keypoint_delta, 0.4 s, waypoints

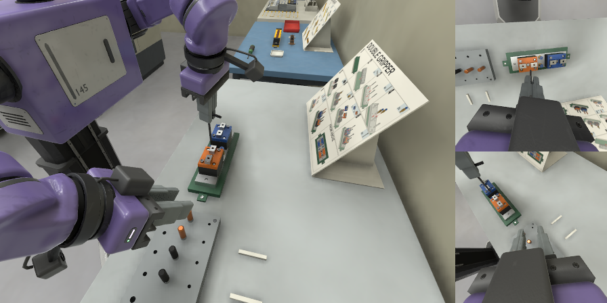R -82 284 188, 48 71 51, 72 1 -69, 26. L -46 257 399, -6 98 20, 48 -15 87, 4. Base. Camera 471, 0 68 73, 100 0 0

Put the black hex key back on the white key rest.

R500500500 L550502492443486518476492524 B500500500
